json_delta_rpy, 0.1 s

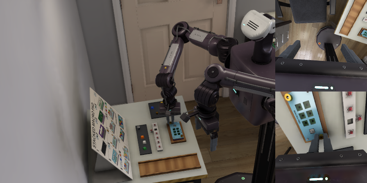R 347 -310 42, 0 0 -100, 92 -39 0, 11. L 403 193 442, 0 0 -100, 0 -100 0, 110. Base. Camera 877 1077 1532, -20 -74 -65, -94 33 -9

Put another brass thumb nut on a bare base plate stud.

{"right": {"rotation": {"roll": 0.0, "pitch": 0.0, "yaw": -11.4}, "grip": 0.08}}
